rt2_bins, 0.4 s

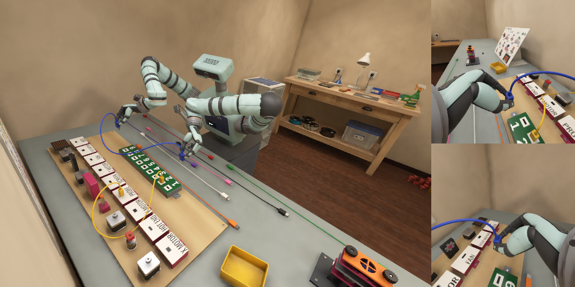R 643 -147 165, 71 0 -71, 1 -100 0, 4, tips 12 28 104, 13 51 105, 6 38 53. L 580 212 162, 71 0 -71, 1 -100 0, 5, tips 13 -26 105, 14 -49 105, 6 -38 53. Base. Camera 960 645 565, -68 -53 -51, -67 74 12

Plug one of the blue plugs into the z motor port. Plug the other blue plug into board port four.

0 128 129 128 128 128 128 255 128 128 128 128 128 128 128 128 128 127 129 128 128 128 128 255 128 128 128 128 128 128 128 128 128 169 154 128
